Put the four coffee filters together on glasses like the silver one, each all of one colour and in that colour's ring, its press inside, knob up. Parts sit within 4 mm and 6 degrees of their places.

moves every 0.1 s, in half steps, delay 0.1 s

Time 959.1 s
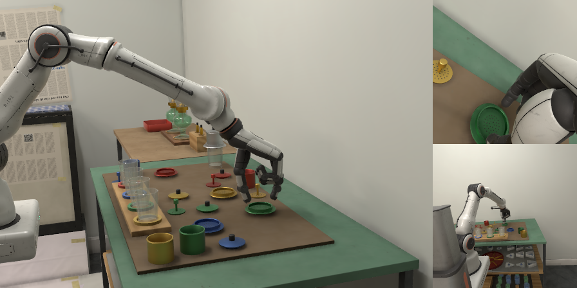C512 R525608585501600495597500523032t521529677i522604678m509562605r486557594l469555585e394505575

R494522501500500497500
R496522499
R497512500
hold
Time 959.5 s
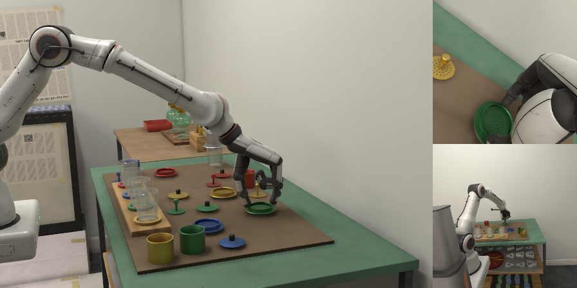C512 R525611585502600495597499523032t521529677i522604678m509562605r486557594l470555585e395506575

hold
R496500502
R496498502
R497498500
hold
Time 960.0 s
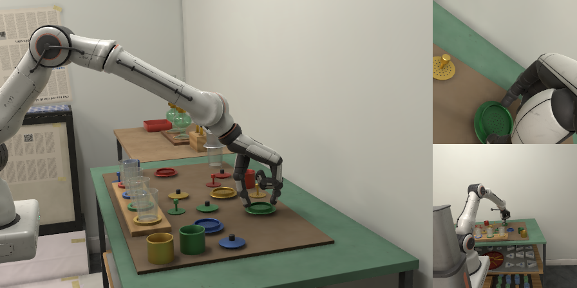C512 R525611585502600495597499523032t521529677i522604678m509562605r486557594l470555585e395506575

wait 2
Rt500505500i500496500
hold
Ri500496500
Rt500504500i499496500
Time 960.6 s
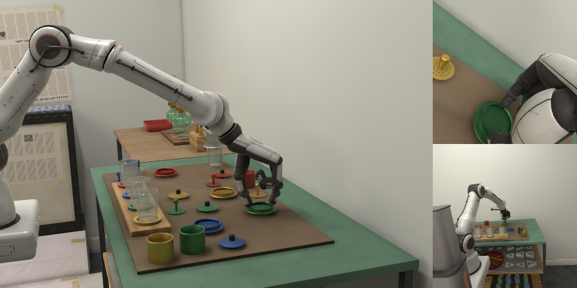C512 R525611585502600495597499523026t521534677i522600678m509562605r486557594l470555585e395506575

Rt500504500i499496500
Rt500504500i500495500
Rt500504500i500495500
Rt500502499i500497499l500500499
Rt501506498i501493498m500500497r500500497l500501497
Rt501511497i502489497m500499495r500500496l501500496
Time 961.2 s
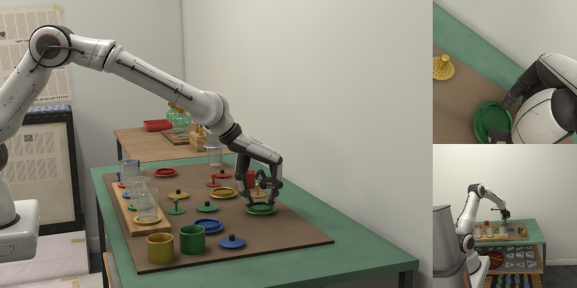C512 R525611585502600495597499523023t521536677i521598678m509562605r486557594l470555584e395506575

Rm500500495r500500496l501501496
Ri501488498m500500495r500500496l501501496
Rm500500495r500501496l501501496
Rm500500496r500501496
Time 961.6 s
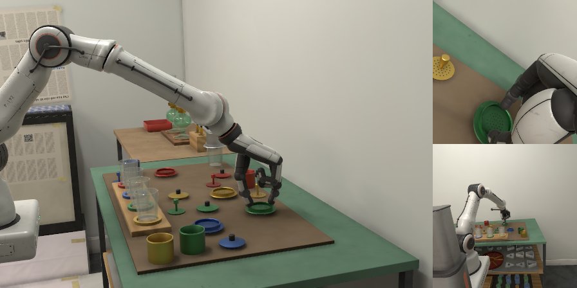C512 R525611585502600495597499523023t522536676i522598678m509562599r486557588l470557579e395506575

Rm500500496r500501496l500501497
R494500501m500500496r500501496l500501497
R494496501m500500496r500501496l500501497
R497494500m500501496r500501497l500501497
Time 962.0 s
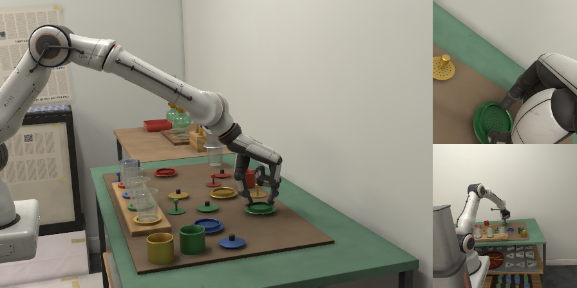C512 R525611585502600495597499523023t522536676i522597679m509562593r486558583l470558575e395506575

R499492502
R497494500m500502498r499502498
hold
hold
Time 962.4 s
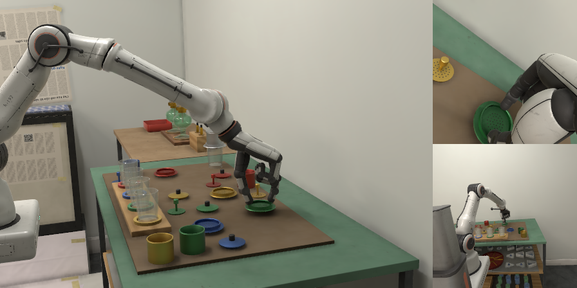C512 R525609585502600495597499523024t522536676i521597679m509563589r486560580l469559573e394505575

R497500500
hold
R492490501500498500500
R483474503500496500500
R463456503500494500500
R438448505500488500500
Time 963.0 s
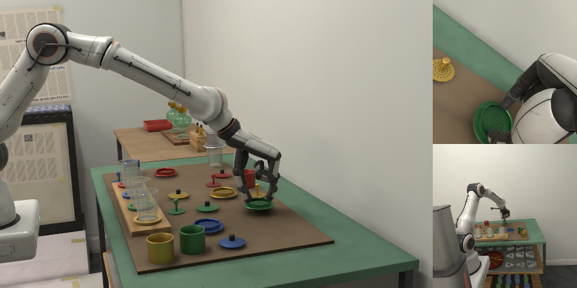C512 R523605585502600495597499525024t522536676i521597679m509564589r485560580l469559573e390502575

R416450504500482500500
R403454505502478501500
R398460506502478501500
R393464505500478503500
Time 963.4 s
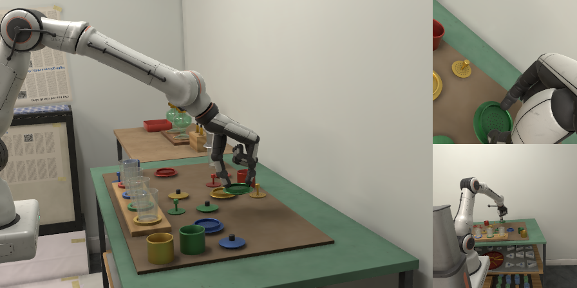C512 R505594586504600496593498537024t522536676i521597679m509564589r485560580l469559573e371493574

R393468505502478504500
R393470505502476504500
R393474505502476504500
R391476506502476504500
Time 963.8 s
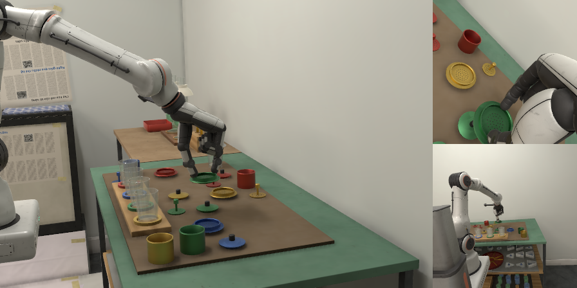C512 R482587587505600496585497552024t522536676i521597679m509564589r485560580l469559573e351487574

R391478506501476506500
R391480506499476504500
R393488505500476503500
R398494506502478504500
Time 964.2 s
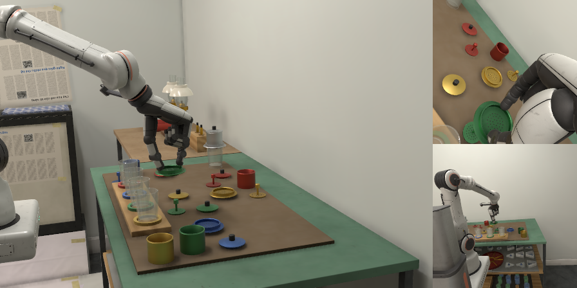C512 R459582589506600497575497566024t522536676i521597679m509564589r485560580l469559573e331487576

R416504504501482506500
R442516503501488506500
R467518501501494506500
hold
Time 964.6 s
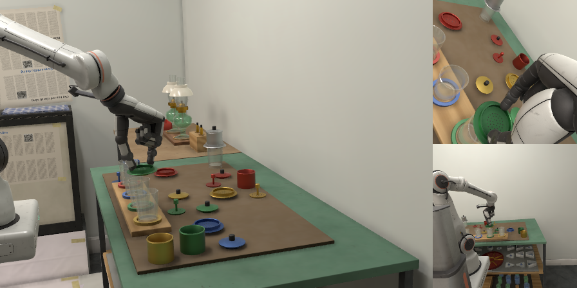C512 R444584590505600499567497574024t522536676i521597679m509564589r485560580l469559573e322488577

hold
hold
R496508502500498503500
R496516502499498504500
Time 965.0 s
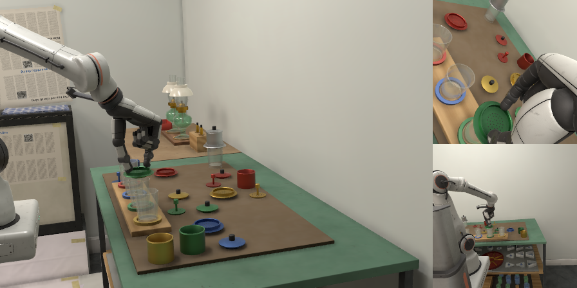C512 R443584590503600499567498575024t522536676i521597679m509564589r485560580l469559573e324488577

R497520500
R497518500
R497512500
R497508500
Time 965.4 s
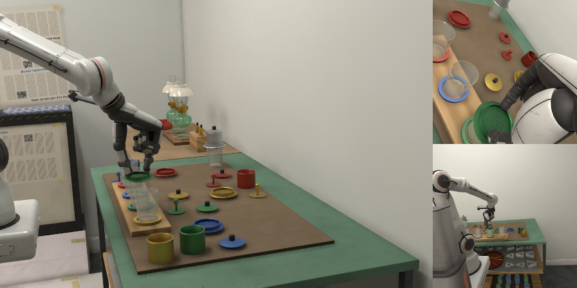C512 R443588590501600499566500575024t522536676i521597679m509564589r485560580l469559573e326488577

hold
hold
hold
R497502500500502500500t500510498i501490497m500500501r500501500l500500501
R497502500500504500500t500503499i501496498m500498507r500498503l501498503
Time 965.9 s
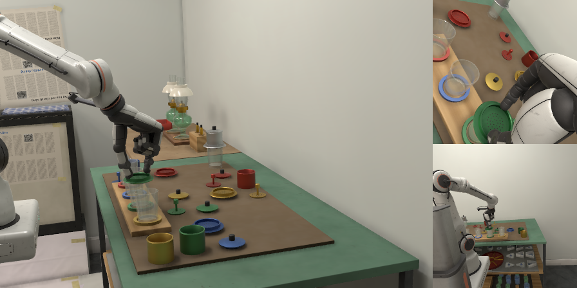C512 R443588590502600499566500575024t522536676i521597678m509564589r485560580l469559573e326488577

R497502500500504500500t500496500i500504499m500498512r500498509l501499506
Rt500494500i500506500m500501511r500497512l501498507
R496500502498502499500t500493501i500507501m500500503
R497498500i500503501m500500503r500500505
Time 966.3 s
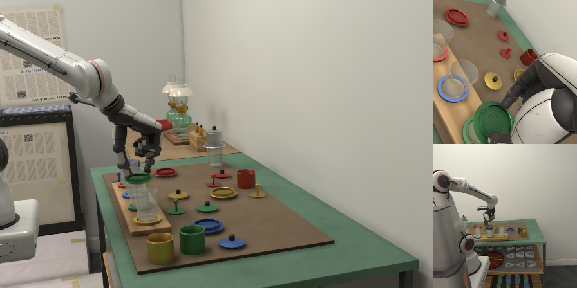C512 R443589590501600499568500573030t522532676i522602678m509563601r486557591l469557580e325488577

R500484500500502500500t500498500m500500503l500500502
R506472495500504500500m500500505l500500502
R524472480500510500500t500501500l500500502
R543482467500518500500l501500502
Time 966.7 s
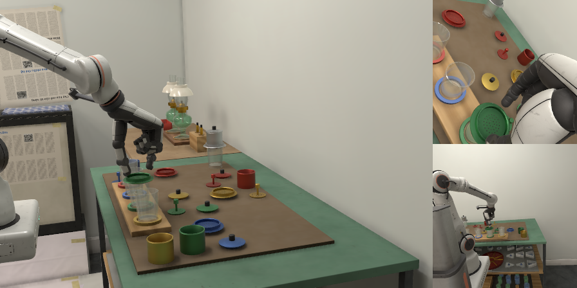C512 R444584588502600498570500571034t522529677i522604678m509562605r486557593l469556582e325488577

R564496455498524499500
R575508446497528498500l501499501
R578520442498528499500l501499501
R577526444497528498500
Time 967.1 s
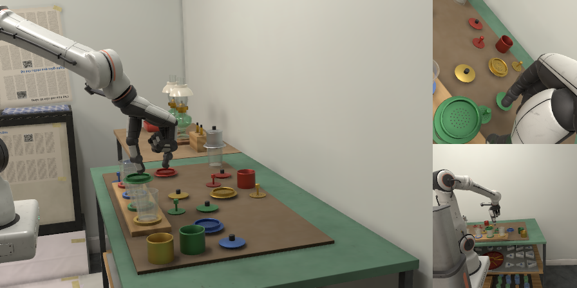C512 R459584578501600498582501557033t522529677i522604678m509562606r486557594l470556584e338487575

R575534443498530496500
R574538444498530496500
R573546446496528495500
R569552451496526495500
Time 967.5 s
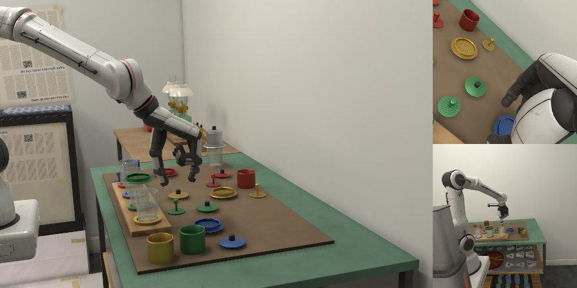C512 R476591565500600497592501538033t522529677i522604678m509562606r486557594l470555584e354488571

R560560457496522495500
R548564463495518497500
R529558476497512498500
R513544489498506496500
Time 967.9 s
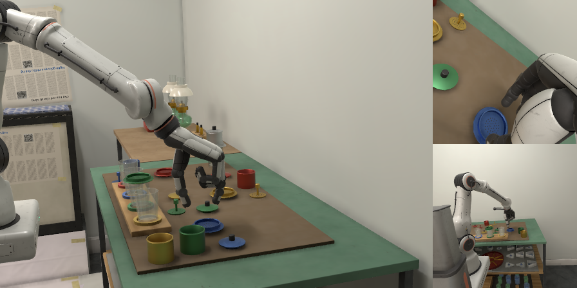C512 R488604556500600496597501524033t522529677i522604678m509562606r486557594l470555584e367491568

R502526497
R497510500
hold
hold
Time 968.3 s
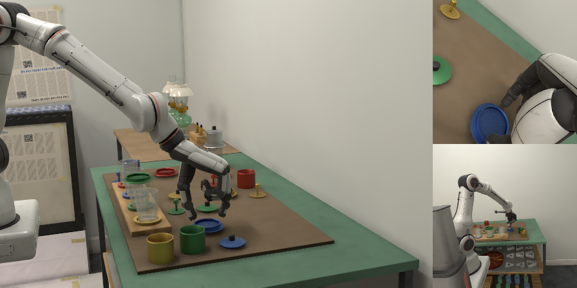C512 R490608555501600495598500522033t522529677i522604679m509562606r486557594l470555584e369492567

R496510502500502500500
R496518502
R496518502
R497512500
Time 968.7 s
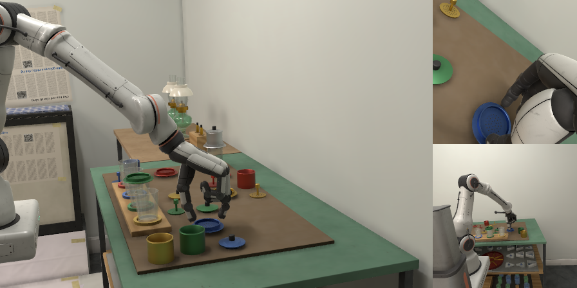C512 R489610555501600495598500521033t522529677i522604678m509562606r486557594l470555584e370492567

hold
hold
hold
Rt500506500i500493500
hold
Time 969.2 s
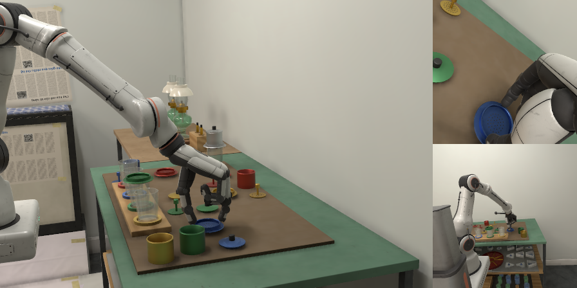C512 R490611555501600495598500521031t522531677i522603679m509562606r486557594l470555584e370492567

Rt500506500i500493500
Rt500505500i500493500
Rt500505500i500493500
Rt500502499i500496499
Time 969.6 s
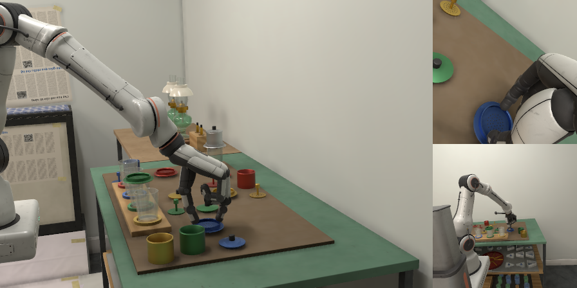C512 R490611555501600495598500521023t522535677i522597679m509562606r486557594l470555584e370492567

Rt500506498i500493498m500500498r500500499l500500499
R496504499t500510497i501489496m500499495r500500496l500500496
Rt501513497i502486496l501500496
Rm500500495r500500496l501501496
Rm500500495r500500496l501501496
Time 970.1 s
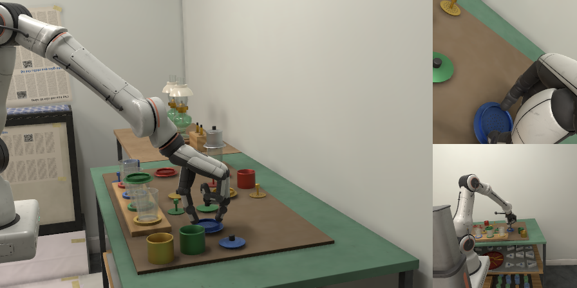C512 R490611555501600495598500521023t521535677i522596678m509561601r486557590l470556581e370492567

Rr500500496
Rm500500496r500501496l500501497
Rm500500496r500501496l500501497
hold
